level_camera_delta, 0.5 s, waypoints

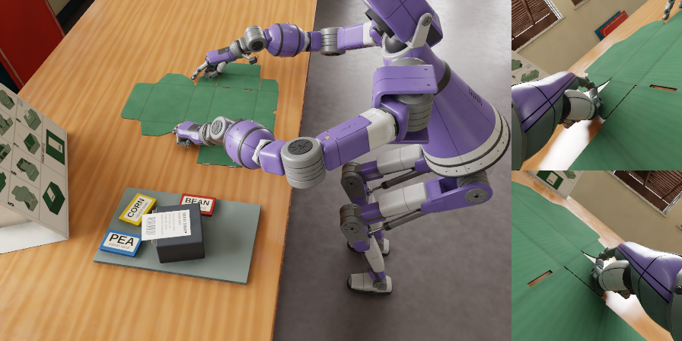R -146 1002 1388, -32 95 -4, -94 -33 -10, 0, tips 33 78 95, 29 111 121, 5 40 64, -10 38 59. L -192 1001 1037, -27 95 16, 81 31 -50, 0, tips 33 -78 95, 29 -111 121, 5 -40 64, -10 -38 59. Base. Camera 1737, 1 73 68, 100 -2 0

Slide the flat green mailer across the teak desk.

R520500475501490496500t500501500i500496501m500500500r500500500 L520500505498508496500t500500501i500502501m500500500r500500500 B500500500
